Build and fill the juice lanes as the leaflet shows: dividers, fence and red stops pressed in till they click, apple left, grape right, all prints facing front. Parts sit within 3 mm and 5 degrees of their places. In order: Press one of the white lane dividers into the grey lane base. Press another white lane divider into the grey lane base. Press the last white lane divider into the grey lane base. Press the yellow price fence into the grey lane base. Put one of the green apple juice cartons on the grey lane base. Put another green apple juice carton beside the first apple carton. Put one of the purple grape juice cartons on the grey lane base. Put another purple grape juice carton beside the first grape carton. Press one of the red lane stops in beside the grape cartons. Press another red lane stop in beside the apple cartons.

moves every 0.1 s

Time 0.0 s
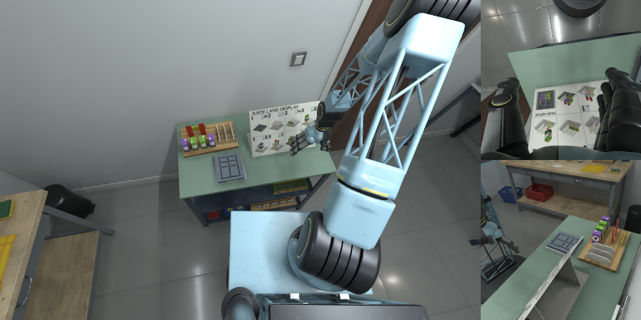C561 R585724393500600499400500501152t500408676i530590678m500590678r470590678e582545355

hold
B505500503
B518500511
B534501520
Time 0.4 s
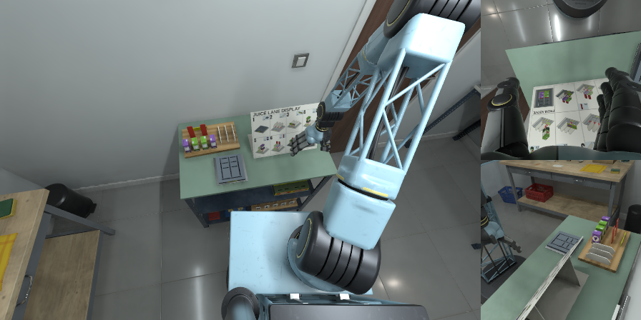C561 R585724393500600500400500501152t500408676i530590678m500590678r470590678e583545355

B546501527
R498501503 B550501529
B545501526
B531501519
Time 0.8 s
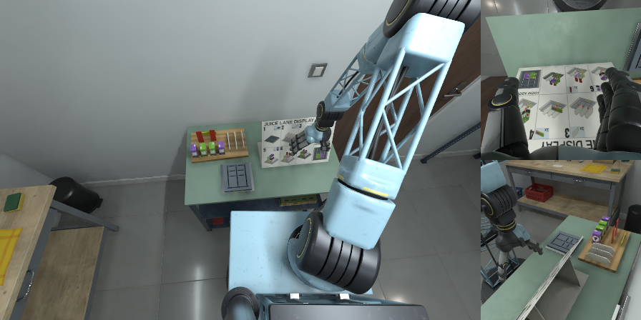C561 R585724392500600499400500501152t500408676i530590678m500590678r470590678e583545352

R501499498 B514500508
hold
hold
hold
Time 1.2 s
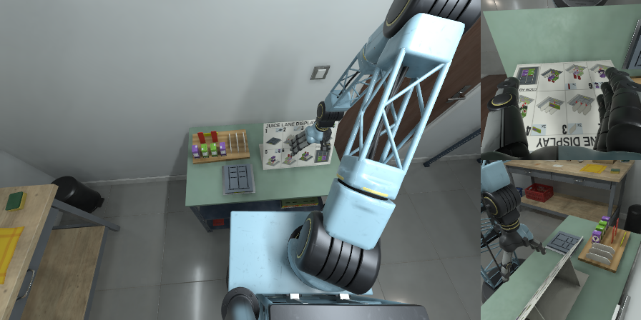C561 R585724393500600499400500501152t500408676i530590678m500590678r470590678e582545356

hold
hold
hold
hold
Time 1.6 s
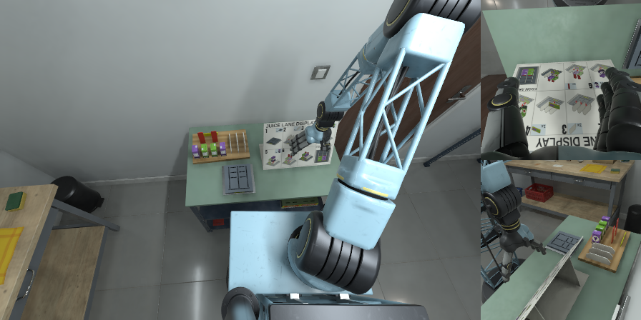C561 R585724393500600499400500501152t500408676i530590678m500590678r470590678e582545355

hold
R500499500e500501496
Re500502492
Re499503489
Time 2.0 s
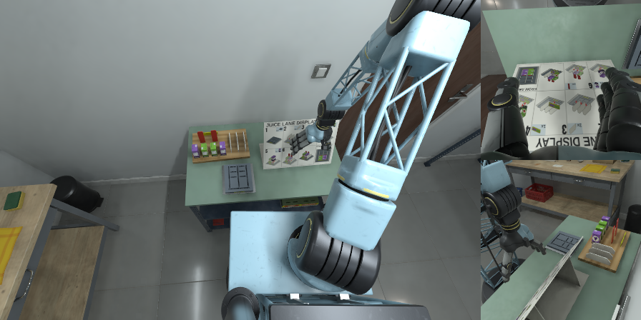C561 R585721393500600499400500501152t500408676i530590678m500590678r470590678e582543354

Re499504488
Re500505487
Re500505486
Re499506486
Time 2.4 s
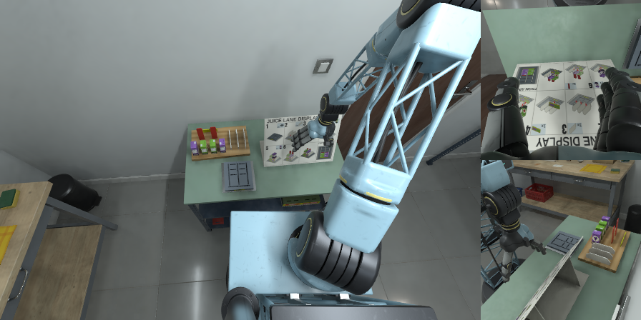C561 R585714393500600500400500501152t500408676i530590678m500590678r470590678e582537349

Re499506487
Re500506488
R500500500e500506489
R500501500e499506492
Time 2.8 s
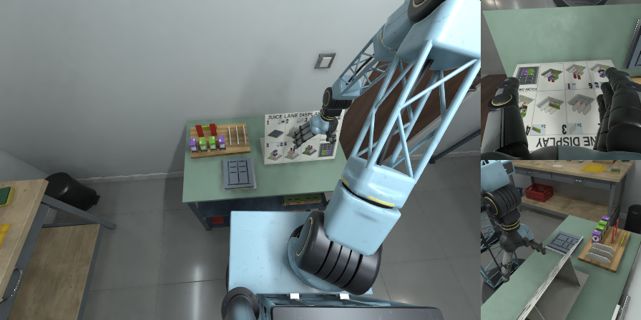C561 R585706393500600499400500501152t500408676i530590678m500590678r470590678e581531344

Re499504494
hold
hold
hold
hold
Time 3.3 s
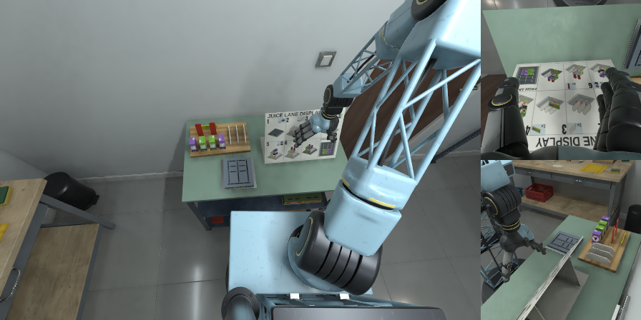C561 R585704393500600499400500501152t500408676i530590678m500590678r470590678e581531342

R489499502
R475496504t500504500i500496500m500496500r500496500
R459493505500499500500t500507500i500493500m500493500r500493500
R448491503t500510500i500490500m500490500r500490500
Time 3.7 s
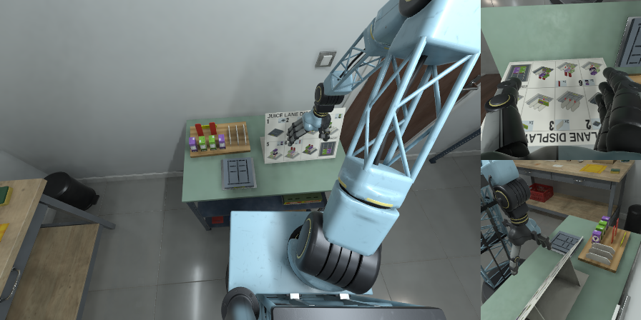C561 R574702394500600500400500501148t500413676i530584679m500584679r470584679e576529343

R442491501500498500500t500510499i500490499m500490499r500490499
R440492499500498500500t500509499i500489499m500489499r500489499
R440493500500498500500t500508500i500489500m500489500r500489500
R440494500500498500500t500507500i500489500m500489500r500489500
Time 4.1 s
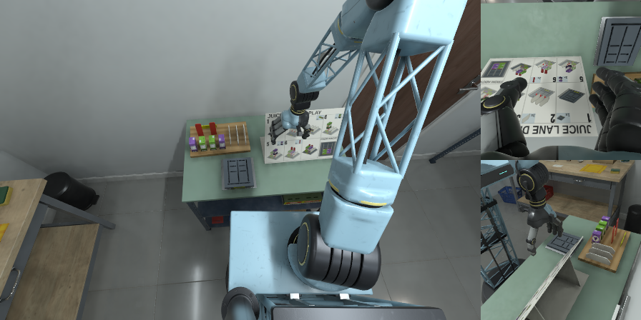C561 R550699395500600500400500498124t500423676i530571678m500571678r470571678e560526343

R441495501t500507500i500489500m500489500r500489500
R441496502500498501500t500507500i500489500m500489500r500489500
R442498505500498501500t500508499i500489500m500489500r500489500
R443500507500498500500t500508499i500489500m500489500r500489500
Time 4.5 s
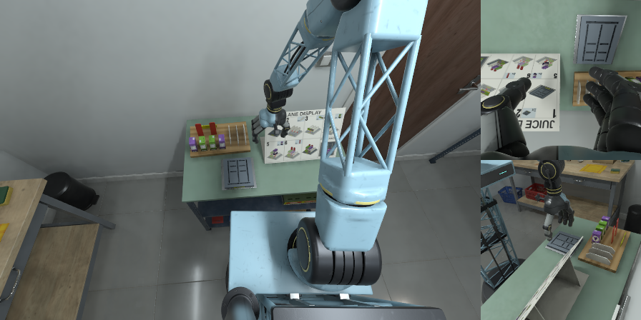C561 R526697396500600500400500496103t500432676i530558678m500558678r470558678e545526344

R445502510500498500500t500509500i500488500m500488500r500488500
R446504511500498500500t500509500i500488500m500488500r500488500
R449506516500498501500t500510500i500488500m500488500r500488500
R451508519500498501500t500511500i500488500m500488500r500488500
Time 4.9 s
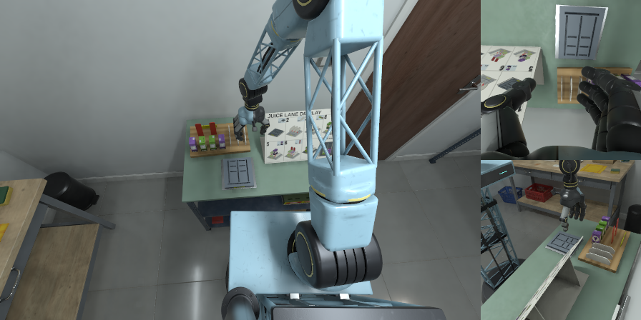C561 R505699401500600499400500493079t500441676i530544678m500544678r470544678e532530348

R455511523500498501500t500511500i500488500m500488500r500488500e472520514
R458514526501498500500t500510500i500488500m500488500r500488500e472523516
R463517529501498500500t500511500i500488500m500488500r500488500e477527518
R468519532t500511500i500488500m500488500r500488500e481529520
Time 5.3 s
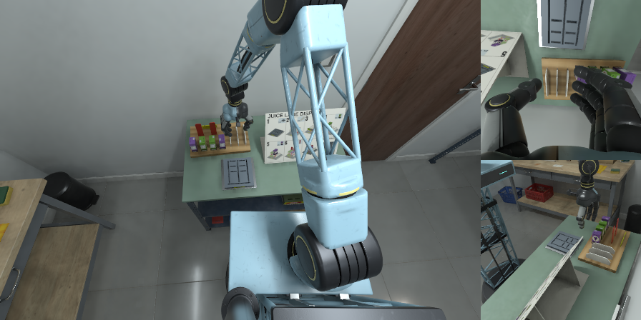C561 R488705412501600499400501491053t500453676i530530678m500530678r470530678e522539354

R474521534t500512500i500488500m500488500r500488500
R478521535501499501500t500512500i500489500m500489500r500489500
R484522534t500512500i500495500m500495500r500495500
R490521533501499500500t500512500i500496500m500496500r500496500
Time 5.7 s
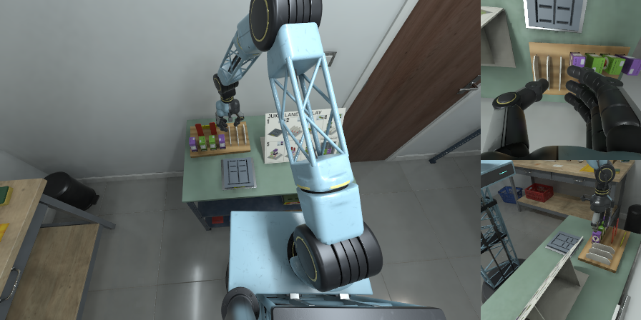C561 R480714426500600499401500490030t500466676i530519678m500519678r470519678e517553363

R494519528501499500500t500513500
R496517522t500512500
R498513516t500506498i500496499m500496499r500496499
R500510511t500501500i500499500m500499500r500499500
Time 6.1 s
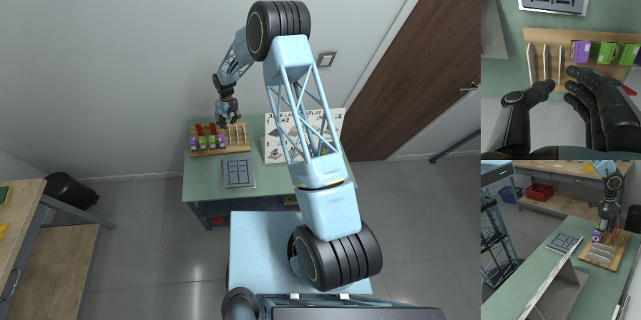C561 R478721435501600499401500489015t500478675i530517678m500517678r470517678e515563369

R501507506t500502500
R501506502t500506498i500498499m500498499r500498499
Rt500515495i500494498m500494498r500494498
Rt500501500i500501500m500501500r500501500
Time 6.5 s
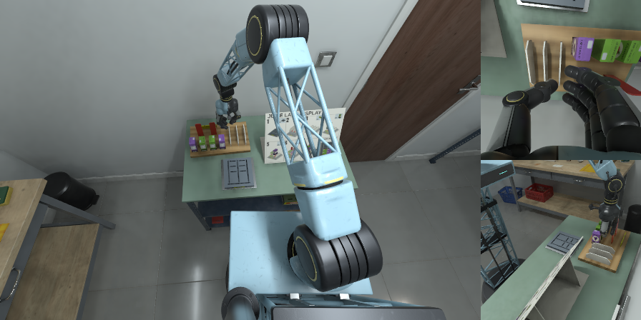C561 R479723436500600500401500489005t500485673i530513677m500513677r470513677e515565370

Rt500498502
hold
hold
R501511502
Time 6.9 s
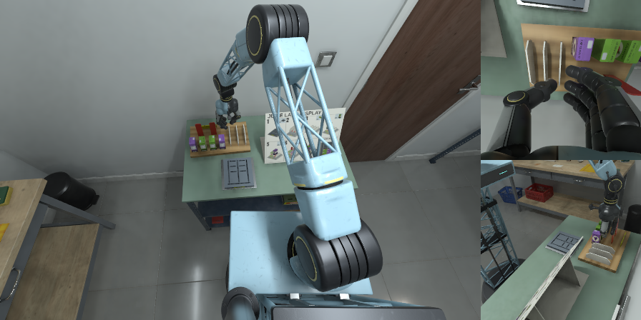C561 R479723436500600500401500489013t500481676i530517678m500517678r470517678e515565370

R501522504
R502531505
R501532506
R501531503500500501500
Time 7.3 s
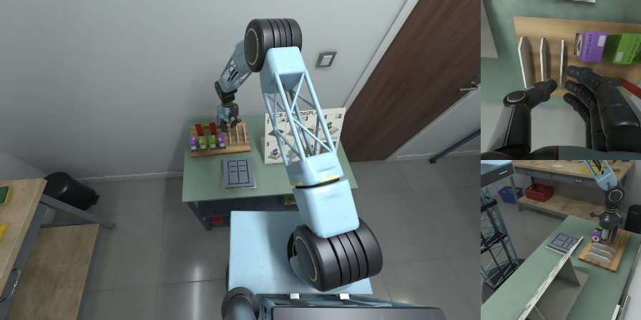C561 R479735438500600500401500489013t500481676i530517678m500517678r470517678e514574374

R501528501
R501522501
R500517500
R500514500
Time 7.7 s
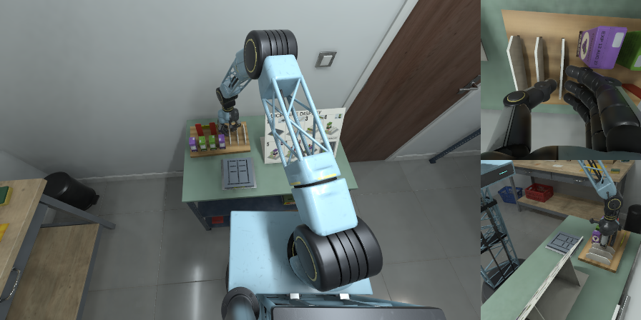C561 R479744438500600499401500489013t500481676i530517678m500517678r470517678e514582376

R500513500
R500508500
hold
hold
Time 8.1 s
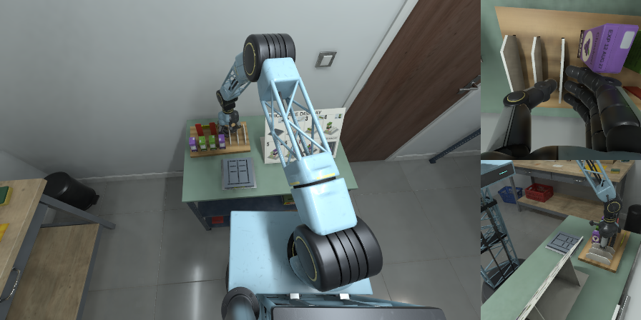C561 R479747438500600500401500489013t500481676i530517678m500517678r470517678e514585377

Rt500502500i500499500m500499500r500499500
Rt500505500i500496500m500496500r500496500
hold
Rt500505500i500496500m500496500r500496500
Rt500505500i500496500m500496500r500496500
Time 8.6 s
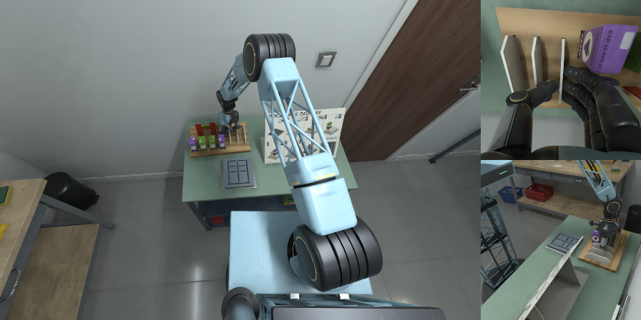C561 R479747438500600500401500489005t500485676i530513678m500513678r470513678e514585377

Rt500505500i500496500m500496500r500496500
Rt500502500i500496500m500496500r500496500
Rt500505498i500498499m500498499r500498499
Rt500515493i500493497m500493497r500493497
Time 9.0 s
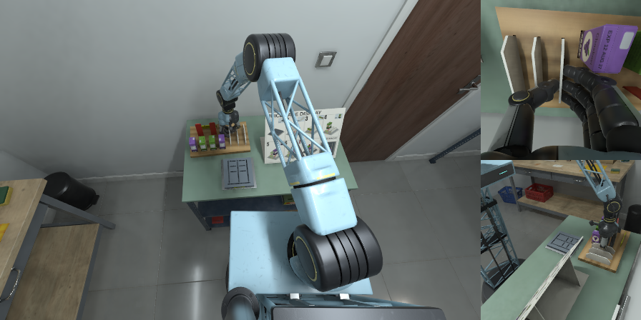C561 R479746438500600500401500489001t500487677i530511678m500511678r470511678e514585377

Rt500525486i500488494m500488494r500488494
Rt500527485i500486494m500486494r500486494
Ri500486494m500486494r500486494
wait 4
R501499500
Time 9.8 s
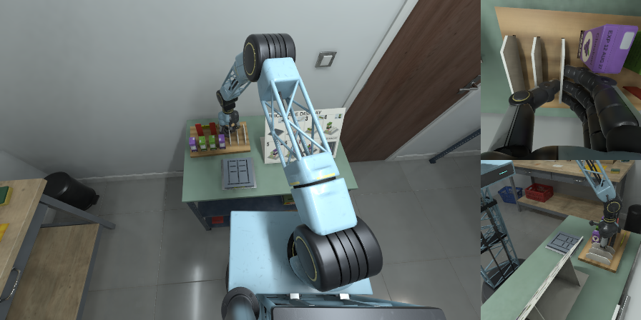C561 R479747438500600500401500489000t500489675i530510677m500510677r470510677e514585377

hold
hold
hold
R501492500
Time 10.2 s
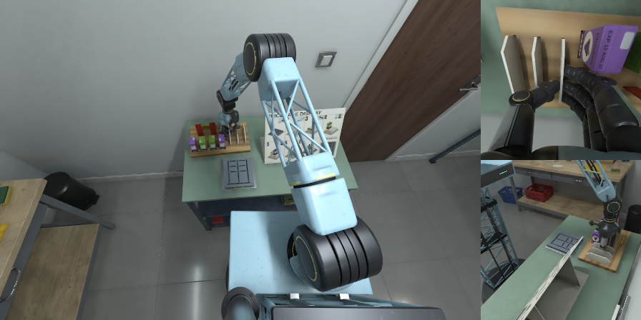C561 R479746438500600500401499489000t500489675i530510677m500510677r470510677e514585377

R501483500
R502473500
R504469497
R509467491
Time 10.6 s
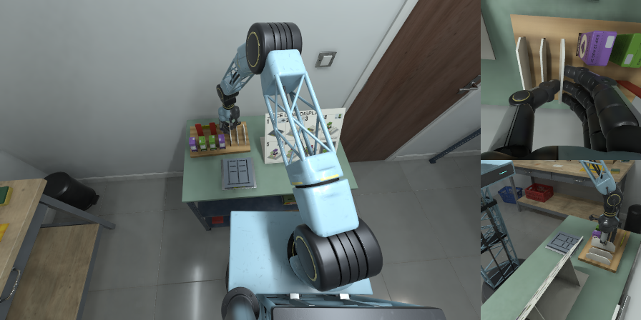C561 R480736437499600500401500489000t500489675i530510677m500510677r470510677e515577375

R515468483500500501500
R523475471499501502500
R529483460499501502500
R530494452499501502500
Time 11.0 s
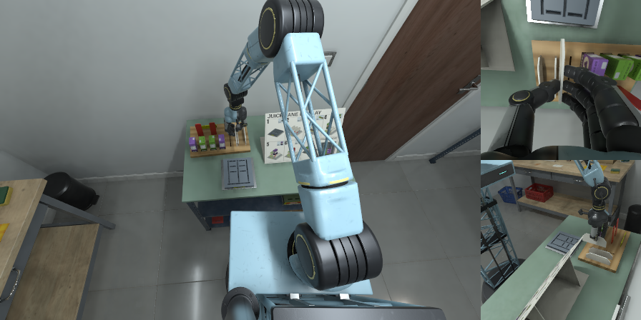C561 R490727425497600500401497490000t500489675i530510677m500510677r470510677e522562370

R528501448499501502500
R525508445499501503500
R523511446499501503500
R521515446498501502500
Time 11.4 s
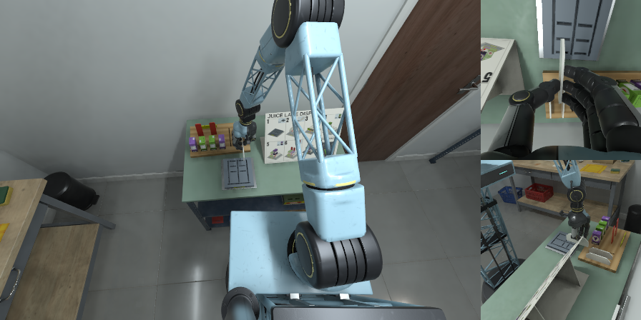C561 R500730403493600500401493491000t500489675i530510677m500510677r470510677e528554367

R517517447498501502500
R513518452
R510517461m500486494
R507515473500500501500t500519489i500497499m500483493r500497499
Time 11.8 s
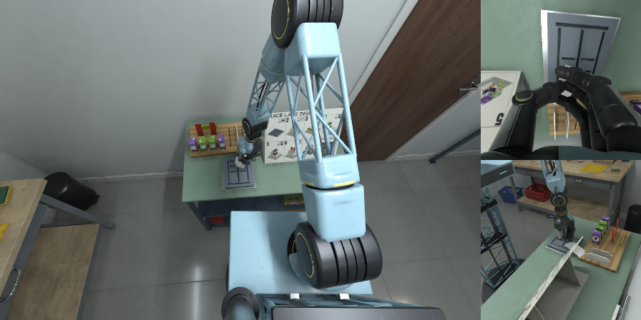C561 R505737385492600499401492492000t500497672i530497672m500514678r470497672e528554367

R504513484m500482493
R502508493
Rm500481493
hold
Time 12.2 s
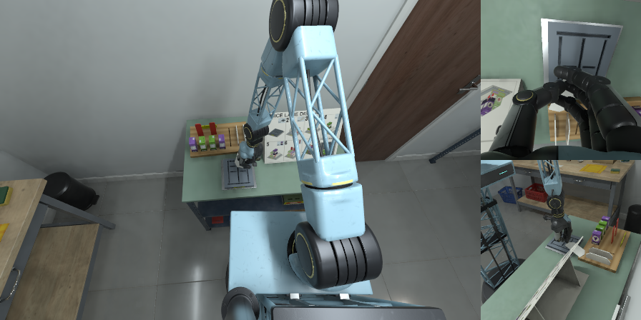C561 R505740382491600499401491492000t500498672i530496672m500514678r470496672e528557368

Rt500513492i500502501m500483494r500502501
Rt500508495i500505503m500487496r500505503
Rt500503498i500511506m500492498r500511506
Rt500483507i500539513m500513505r500539513
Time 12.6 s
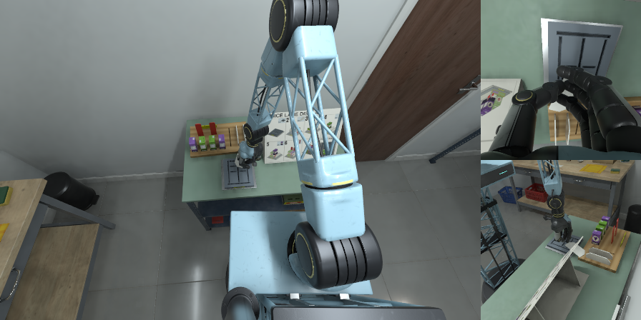C561 R505740382491600499401491492000t500496673i530503676m500514679r470503676e528557368

Rt500447512i500584506m500537507r500584506
Rt500421506i500603488m500567503r500603488
Rt500426499i500590472m500562497r500590472
Rt500454493m500539494
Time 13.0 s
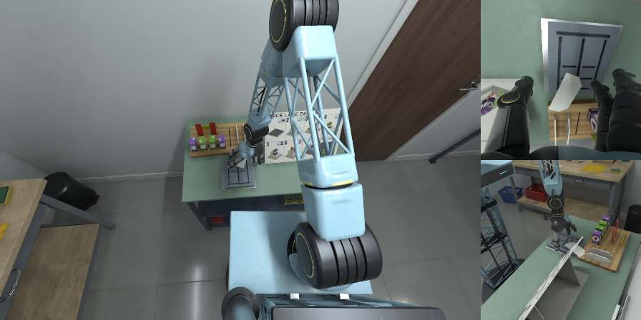C561 R505740382491600499401491492115t500432684i530601674m500571685r470601674e528557368

Rt500475492i500522485m500521493
Rt500486494i500508493m500510496r500508493
Rm500506498
R499501503t500500498m500498499
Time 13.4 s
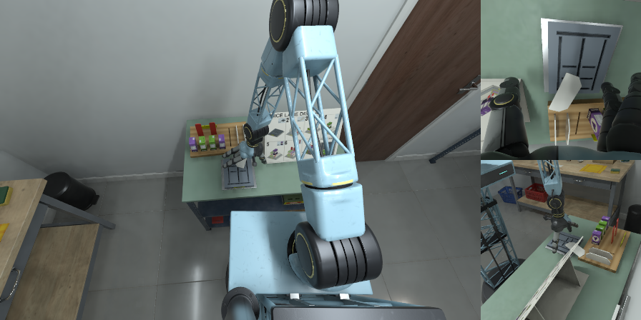C561 R505740382491600499401491492152t500406676i530624657m500591678r470624657e528557368

R496502509t500507500m500493500
R492504517501500499500t500511500m500489500
R489505523503500498500t500510499m500490499
R488506527504500498500t500509499m500490499
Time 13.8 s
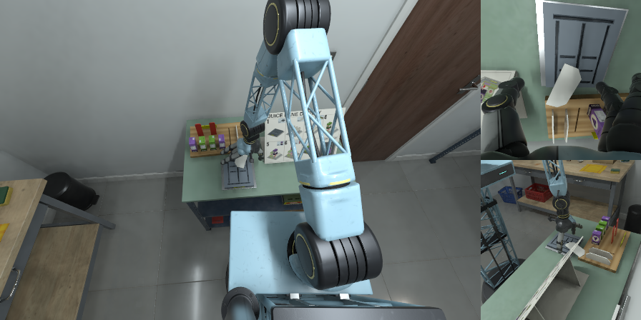C561 R502741389493600501401493492136t500418676i530625657m500578679r470625657e524559369

R489505528504500498500t500508499m500490499
R493505526504500499500t500507500m500490500
R496504521503500499500t500507500m500490500
R498504517503500499500t500507500m500489500
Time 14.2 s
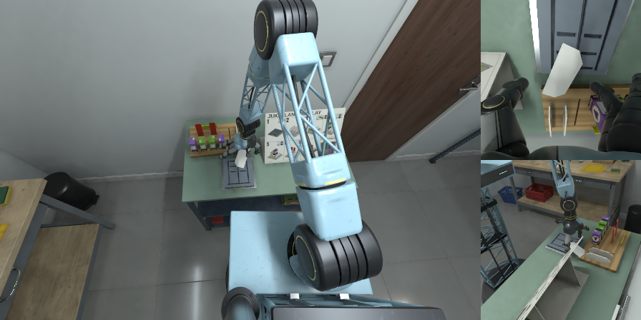C561 R500744399494600505400495492116t500427676i530625657m500566678r470625657e519562369

R499504513t500507500m500488500
R500505509t500508500m500488500
R501505505501500499500t500508500m500488500
R500504503t500509500m500495500
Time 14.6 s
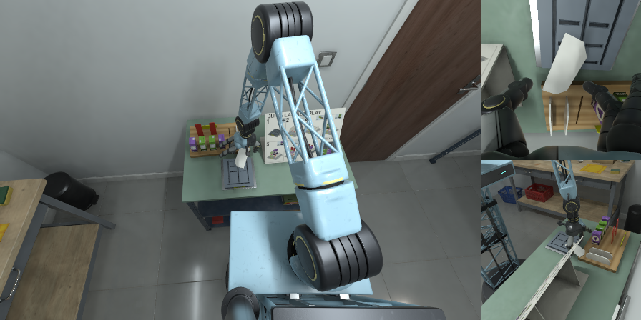C561 R500745403495600507400496492097t500434676i530625657m500554678r470625657e517565370

R499503502t500509500m500495500
R501502501t500509500
R502502500t500509500
Rt500498500
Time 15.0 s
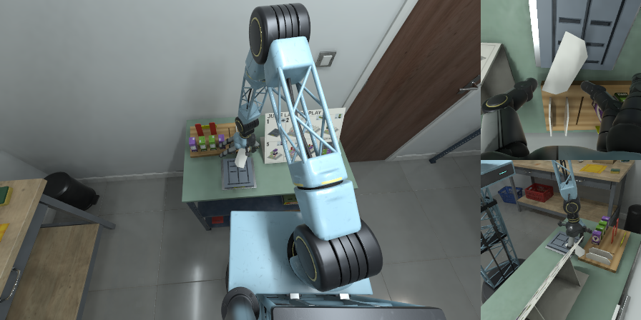C561 R499747403495600507400496492082t500444676i530625657m500549678r470625657e516566370

R500501500t500505500i500497503m500487499r500497503
Rt500500499i500500501m500499500r500500501
Rt500504499
Rt500504500i500501499r500501499
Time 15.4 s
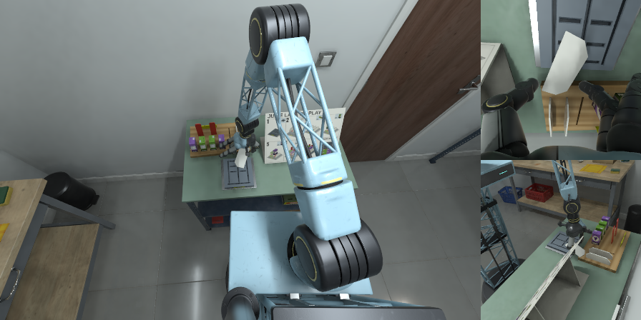C561 R499747403496600507400496492077t500446676i530624658m500546678r470624658e516566371

Rt500504500
hold
R500501500i500503497r500502498
R499506499i500503497
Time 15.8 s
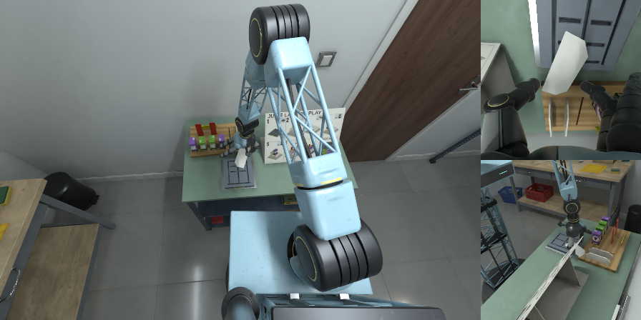C561 R499747403496600507400496492076t500449676i530622659m500548678r470623659e516566371

R499512499
R500514500500501500500r500503497
R500512501
R500509501
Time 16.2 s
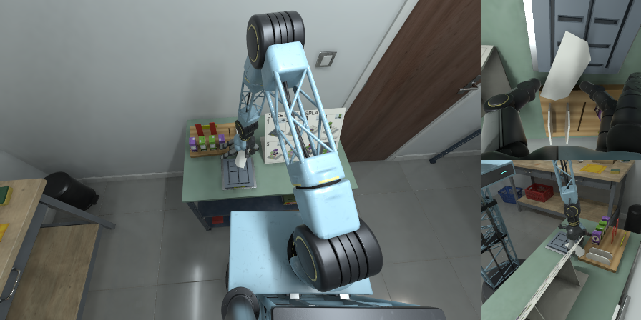C561 R499752403496600507400496493076t500449676i530622659m500548678r470623659e515570372

R500509499
hold
R499502500
hold
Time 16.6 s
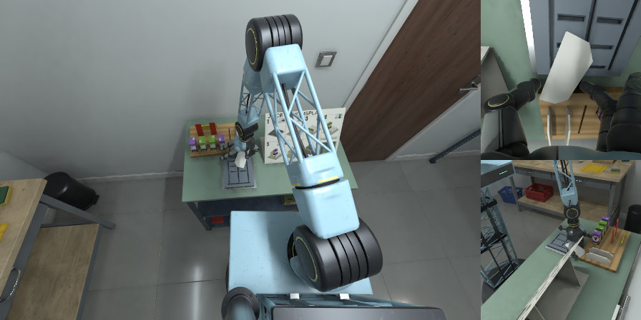C561 R499754403496600507400496493076t500449676i530622659m500548678r470622659e514572373

Rt500502500i500503497m500498500r500502498
Rt500505500m500495500
Rt500509500m500491500
Rt500511500i500503497m500489500
Rt500502500m500497500
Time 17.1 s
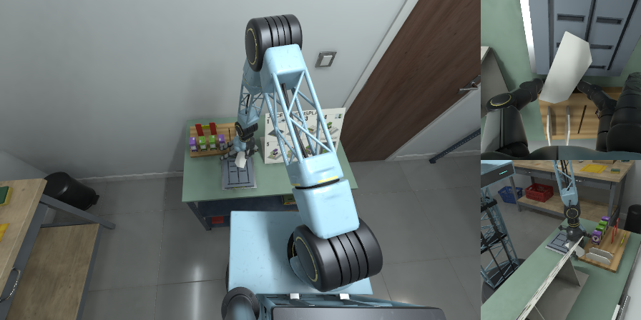C561 R499754403496600507400496493062t500455676i530621660m500541678r470621660e514573373

Rt500507499i500501499m500489498r500501499
Rt500513498i500497502m500479495r500497502
Rt500518496i500494505m500473493r500493505
Ri500493506r500492506
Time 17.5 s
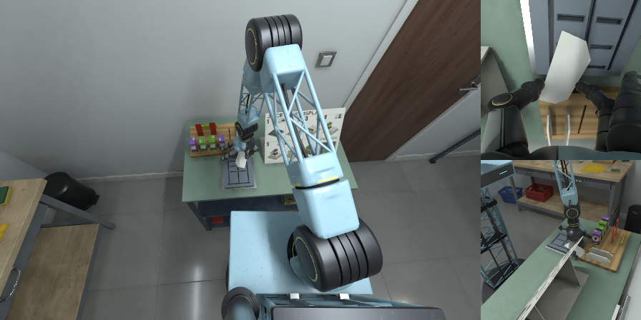C561 R499754403496600507400496493058t500457676i530616665m500538678r470615665e514572373

Rt500520496i500495504m500473493r500495504
Ri500495503r500498501
hold
Ri500496502
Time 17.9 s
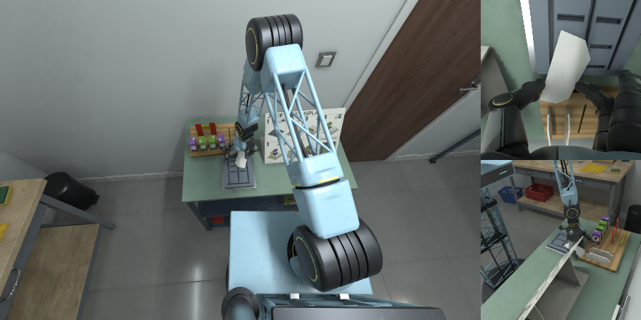C561 R499754404495600507400496493056t500459676i530609669m500538677r470606672e515572373

Ri500494504r500502498
R501498499i500493504
R501491499
R502487496500501500500
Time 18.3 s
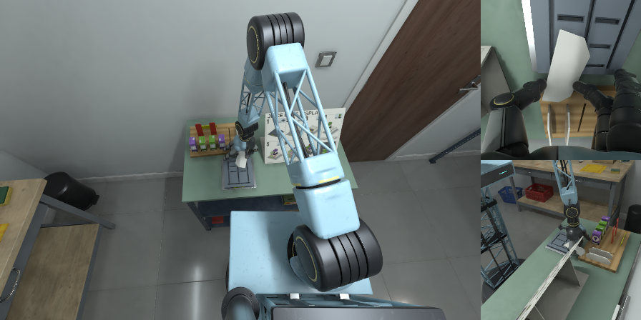C561 R499752403495600507400496493046t500462675i530602673m500532677r470602674e515571372

R503487492500502500500t500514497i500497501m500480495
R506490482500506500500t500509498i500497502m500486497
R510494470500510500500t500505499i500496502m500491498
R513499461500513501500t500502500i500496501m500495499
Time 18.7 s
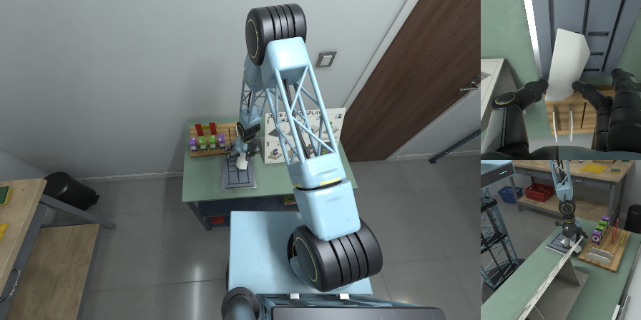C561 R501748396496600508400495501044t500464675i530599675m500532677r470602674e514565370

R515500457500514501500t500501500i500500499m500497499r500507496
R516500456499515501500t500499500i500503498m500499499r500509494
R515500456499515501500i500508496m500500499r500511493e498497498
R515501456499515500500t500499500i500510495m500501500r500511492
